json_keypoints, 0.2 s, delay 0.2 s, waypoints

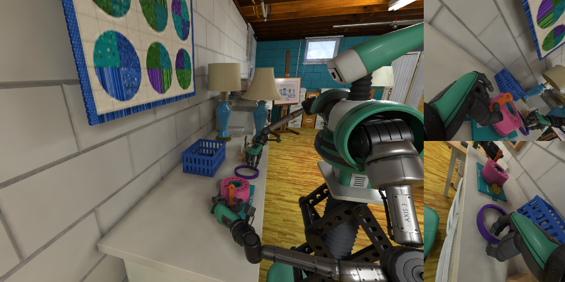R 365 -250 20, 4 8 -100, 49 86 9, 31, tips 15 24 124, 24 70 125, 6 70 125, -10 40 66, -22 39 59. L 422 192 101, 1 -100 -3, -100 -1 -2, 17, tips 17 -25 107, 17 -69 108, 6 -44 74, -10 -41 66, -22 -40 59. Base. Camera 303 800 548, 28 -90 -34, -96 -29 -1
{"right": {"points": [361.0, -259.9, 139.5, 352.7, -272.7, 17.7, 378.1, -228.2, 22.2], "thumb": [15.0, 23.5, 124.4], "index": [23.7, 69.7, 125.2], "middle": [6.4, 70.2, 124.9], "ring": [-10.2, 40.2, 66.2], "little": [-21.7, 39.4, 59.4]}, "left": {"points": [420.1, 311.6, 105.1, 403.2, 191.5, 101.1, 440.0, 191.9, 101.8], "thumb": [16.9, -24.7, 106.6], "index": [17.1, -69.2, 107.6], "middle": [6.2, -43.7, 74.2], "ring": [-10.1, -40.5, 66.2], "little": [-21.8, -39.6, 59.2]}, "base": [0.0, 0.0, 0.000]}

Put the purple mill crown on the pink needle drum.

{"right": {"points": [361.0, -259.9, 139.5, 356.7, -265.6, 18.4, 374.1, -235.3, 21.4], "thumb": [15.2, 32.8, 124.4], "index": [23.7, 61.8, 125.2], "middle": [6.3, 62.3, 124.9], "ring": [-9.8, 40.3, 66.3], "little": [-20.7, 39.3, 59.1]}, "left": {"points": [420.2, 311.2, 104.7, 402.9, 191.0, 101.5, 440.5, 191.5, 101.7], "thumb": [16.6, -25.0, 106.8], "index": [17.1, -69.3, 107.7], "middle": [6.2, -43.7, 73.6], "ring": [-10.1, -40.5, 65.8], "little": [-21.3, -39.6, 58.6]}, "base": [0.6, 0.2, 0.000]}
